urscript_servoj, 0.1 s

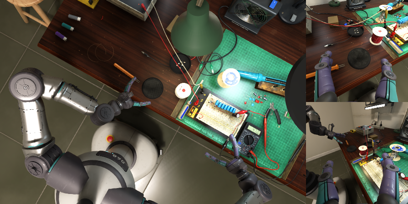R joints 152 26 -40 100 64 -92 -48, 323 -276 165, 41 87 -26, 90 -44 -6, 83, tips 0 -50 96, 8 49 97, -8 49 97. L joints 117 35 63 135 37 59 3, 356 37 89, 75 -35 -57, -46 -88 -6, 83, tips 0 50 96, 8 -49 97, -8 -49 97. Torso joints 153. Camera 305 -35 947, 5 2 -100, 49 -87 1
servoj([2.6527, 0.4537, -0.6902, 1.7452, 1.1239, -1.6091, -0.8298]) # right
rq_move(0) # right
set_thumb([0.000, -0.050, 0.096]) # right
set_index([0.008, 0.049, 0.097]) # right
set_middle([-0.008, 0.049, 0.097]) # right
servoj([2.0492, 0.6183, 1.1002, 2.3542, 0.6491, 1.0329, 0.0506]) # left
rq_move(0) # left
set_thumb([0.000, 0.050, 0.096]) # left
set_index([0.008, -0.049, 0.097]) # left
set_middle([-0.008, -0.049, 0.097]) # left
set_torso([0.153])

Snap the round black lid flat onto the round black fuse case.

servoj([2.0322, 0.5782, 1.1023, 2.3494, 0.6439, 1.0739, 0.0817]) # left
